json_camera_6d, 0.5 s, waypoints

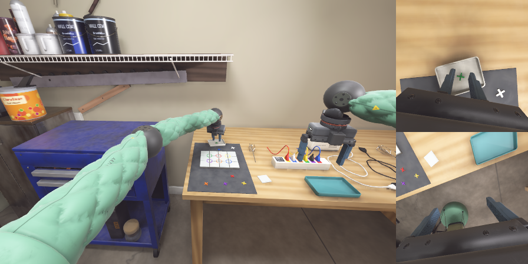R 406 90 544, 0 91 42, 98 7 -16, 110. L 128 48 1112, 13 70 70, 94 15 -32, 32. Camera 550, 0 -91 -42
{"right": {"position": [0.406, 0.090, 0.544], "rotation": [0.180, -0.417, 0.891, 0.984, 0.072, -0.165], "gripper": 0.110}, "left": {"position": [0.128, 0.048, 1.112], "rotation": [0.326, -0.697, 0.639, 0.937, 0.145, -0.319], "gripper": 0.032}}

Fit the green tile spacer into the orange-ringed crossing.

{"right": {"position": [0.406, 0.090, 0.544], "rotation": [0.179, -0.418, 0.891, 0.984, 0.070, -0.165], "gripper": 0.110}, "left": {"position": [0.126, 0.058, 1.115], "rotation": [0.324, -0.696, 0.641, 0.937, 0.143, -0.319], "gripper": 0.027}}
